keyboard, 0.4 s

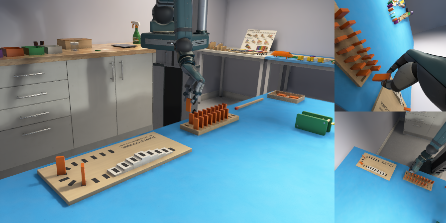R 95 307 1092, -31 89 -33, 70 -2 -72, 9, tips 15 30 124, 15 63 126, 7 44 69. Base. Camera 433, 1 31 95, 100 -2 0

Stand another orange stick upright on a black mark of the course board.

> d44 r2 w56 q7 x9
